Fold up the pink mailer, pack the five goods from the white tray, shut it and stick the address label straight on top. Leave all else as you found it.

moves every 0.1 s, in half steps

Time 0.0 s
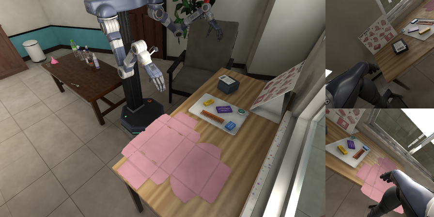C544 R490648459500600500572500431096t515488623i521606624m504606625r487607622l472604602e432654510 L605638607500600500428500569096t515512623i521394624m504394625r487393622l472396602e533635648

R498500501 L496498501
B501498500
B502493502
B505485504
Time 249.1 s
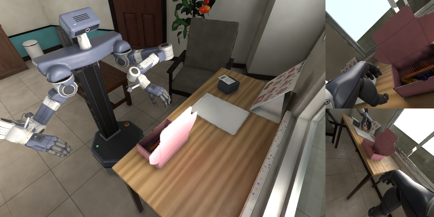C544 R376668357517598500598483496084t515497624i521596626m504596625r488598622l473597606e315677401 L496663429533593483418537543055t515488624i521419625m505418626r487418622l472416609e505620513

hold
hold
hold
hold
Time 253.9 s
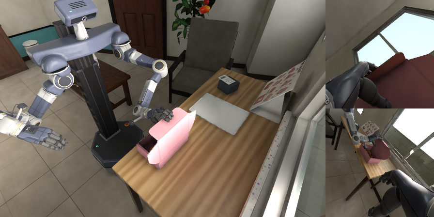C544 R376654358517598500598483496084t515497624i521596626m504596625r488598622l473597606e315663401 L503656386572522434483598515089t515506624i520404626m504401626r487400622l472403606e495635483

L480524520517500518500l501500500
L487534514517500516500i501502500l501501500
L497542503514500515500l501499499
L505542497512500513500l500497499
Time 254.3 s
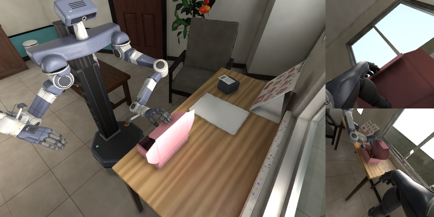C544 R376654358517598500598483496084t515497624i521596626m504596625r488598622l473597606e315663401 L501663388569536437473593524093t515506624i521398624m504397625r487400622l473405607e496636486

L507528496508500508500i501507502m500504500r501501500l499495498
Lm500507500
Li500507502
Lm500506500
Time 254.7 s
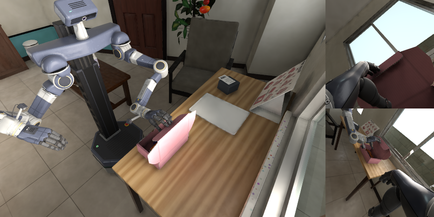C544 R376654358517598500598483496084t515497624i521596626m504596625r488598622l473597606e315663401 L501665387568538438472592525091t515506624i521400625m504399625r488400622l472401605e496637486

Li500506501m500505501
hold
L501506502e499524513
Li499505501e497556530
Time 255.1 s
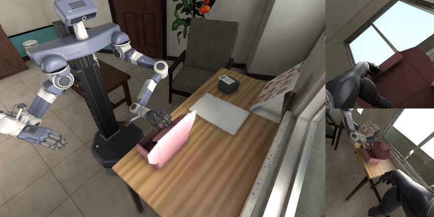C544 R376654358517598500598483496084t515497624i521596626m504596625r488598622l473597606e315663401 L501665387568538438471592526089t515506624i521402626m504401625r488400622l472401605e496639487

Li499504501e493570537
Le487572538
Li500503500e478574535
Le471574532
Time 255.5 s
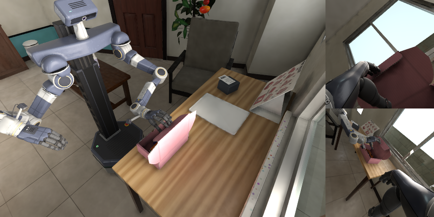C544 R376654358517598500598483496084t515497624i521596626m504596625r488598622l473597606e315663401 L501665387568539438471592526089t515506624i521403626m504401625r488400622l472401605e493655495

Li500502500e466570530
Li500501500e461568525
Le454564522
Li500500501e449560518
